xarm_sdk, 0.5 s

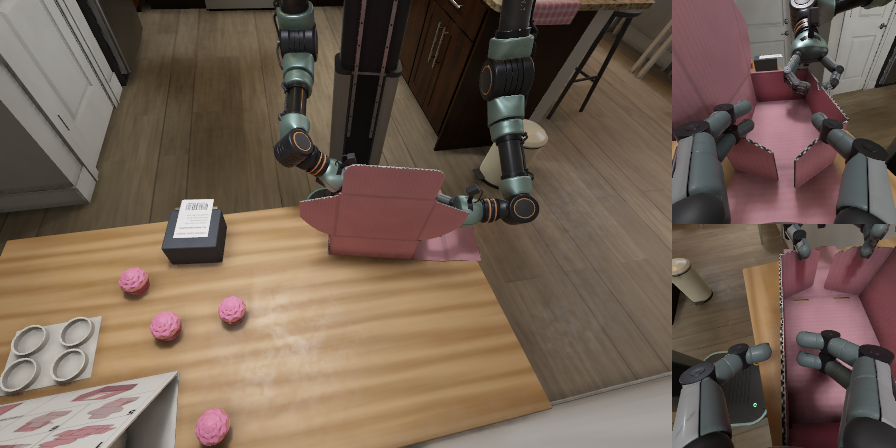R 335 -20 845, 3 79 -61, 100 -4 0, 24, tips 0 -21 129, 12 20 130, -12 20 130. L 411 105 875, -7 -98 -17, -99 9 -11, 65, tips 0 40 146, 12 -43 147, -12 -42 147. Base. Camera 913 -143 1506, -59 6 -81, 1 100 6
right.set_servo_cartesian([334.6, -19.6, 844.7, -179.9, -52.1, 87.9])
right.set_gripper_position(161)
right.move_thumb(0.0, -21.0, 129.3)
right.move_index(11.5, 19.9, 130.4)
right.move_middle(-11.5, 20.1, 130.5)
left.set_servo_cartesian([410.7, 105.5, 875.5, -147.4, -78.4, -127.1])
left.set_gripper_position(439)
left.move_thumb(0.0, 39.7, 145.7)
left.move_index(11.5, -43.3, 146.7)
left.move_middle(-11.5, -41.8, 146.6)
base.move(0.0, 0.0, 0.0)

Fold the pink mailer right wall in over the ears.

right.set_servo_cartesian([334.6, -20.2, 844.0, -179.8, -52.1, 87.8])
right.set_gripper_position(89)
right.move_thumb(0.0, -16.0, 129.3)
right.move_index(11.5, 14.9, 130.4)
right.move_middle(-11.5, 15.1, 130.5)
left.set_servo_cartesian([407.5, 105.4, 867.6, -150.4, -78.7, -124.0])
left.set_gripper_position(474)
left.move_thumb(0.0, 44.3, 145.9)
left.move_index(11.5, -43.7, 146.7)
left.move_middle(-11.5, -43.5, 146.7)
base.move(-0.1, 0.0, 0.0)
